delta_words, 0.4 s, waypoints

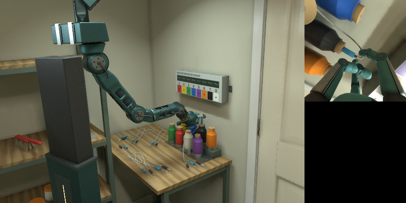R 287 528 1569, 74 19 64, 15 -98 13, 30, tips 0 29 107, 17 10 152, -18 10 152. Base. Camera 755, -1 25 97, 100 5 0

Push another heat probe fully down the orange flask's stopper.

R left 101 up 2 near 75 tipnear 10 ccw 5 tipright 1 close 1t500500499i500500500m500500500 B500500500
